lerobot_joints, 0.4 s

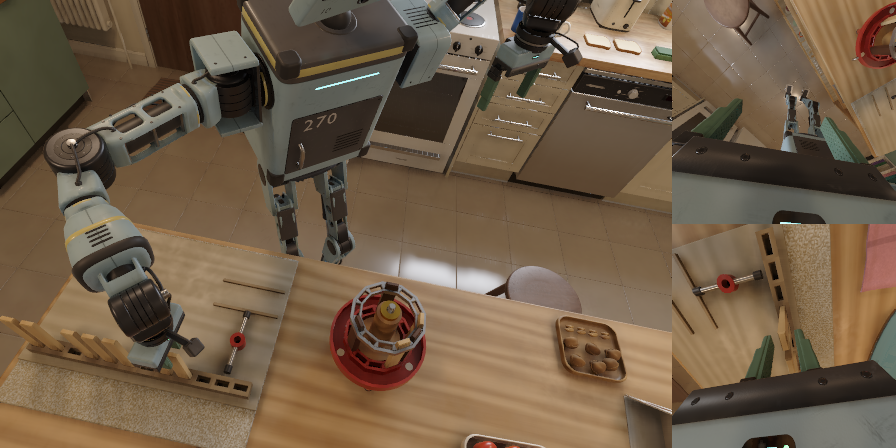R joints 101 77 -98 85 -90 80 -42, 427 -558 169, 0 0 -100, 76 -65 0, 30. L joints -2 142 39 108 142 -87 42, 352 251 495, 0 0 -100, 0 -100 0, 110. Torso joints 498. Base. Camera 798 -477 986, -49 37 -79, 50 86 9
{"right_j1.pos": 101.0, "right_j2.pos": 77.4, "right_j3.pos": -98.3, "right_j4.pos": 85.4, "right_j5.pos": -89.7, "right_j6.pos": 80.5, "right_j7.pos": -41.7, "right_grip.pos": 27, "left_j1.pos": -1.5, "left_j2.pos": 142.1, "left_j3.pos": 39.2, "left_j4.pos": 107.9, "left_j5.pos": 142.1, "left_j6.pos": -87.0, "left_j7.pos": 41.7, "left_grip.pos": 100, "t1.pos": 498.2, "forward.pos": 0.0, "left.pos": 0.0, "turn_left.pos": 0.0}

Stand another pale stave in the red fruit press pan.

{"right_j1.pos": 100.6, "right_j2.pos": 77.2, "right_j3.pos": -98.3, "right_j4.pos": 85.2, "right_j5.pos": -89.6, "right_j6.pos": 80.0, "right_j7.pos": -41.7, "right_grip.pos": 27, "left_j1.pos": -1.6, "left_j2.pos": 142.1, "left_j3.pos": 39.2, "left_j4.pos": 107.8, "left_j5.pos": 142.1, "left_j6.pos": -87.0, "left_j7.pos": 41.7, "left_grip.pos": 100, "t1.pos": 498.2, "forward.pos": 0.0, "left.pos": -0.1, "turn_left.pos": 0.0}
